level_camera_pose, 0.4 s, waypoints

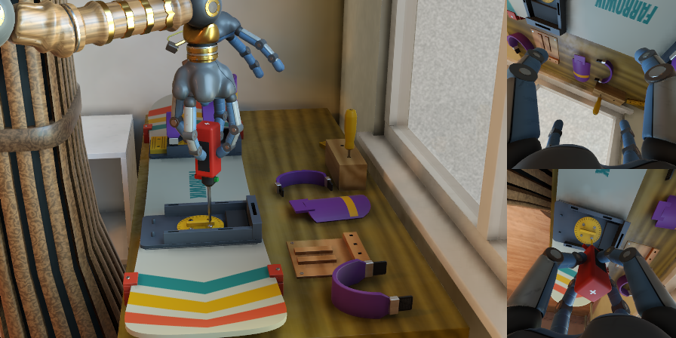R -97 507 1348, 1 100 -2, 91 -2 -41, 35, tips 0 -25 178, 27 0 178, 1 29 178, -27 1 178. L -35 455 1643, 43 88 -19, -81 47 35, 195, tips 0 110 179, 110 0 178, 0 -110 179, -110 0 179. Base. Camera 743, 0 38 92, 100 1 0
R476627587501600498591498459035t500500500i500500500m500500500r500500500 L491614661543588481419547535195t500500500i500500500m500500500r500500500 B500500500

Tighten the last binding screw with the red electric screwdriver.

R476628587501600498591498459020t500531480i457500469m498455468r542498469
